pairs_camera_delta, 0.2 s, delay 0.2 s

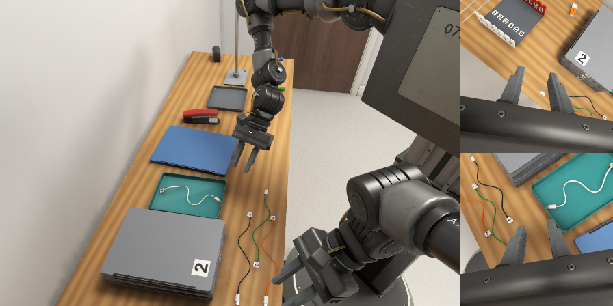R 34 38 907, -36 92 16, -84 -40 37, 32. L 99 251 547, -62 67 42, -29 -68 67, 36. Camera 794, 0 -70 -72

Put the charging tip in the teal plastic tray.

R: position x=+67 y=-5 z=+4 rotation rx=+0.5 ry=-11.3 rz=-12.8 | L: position x=+0 y=+0 z=+0
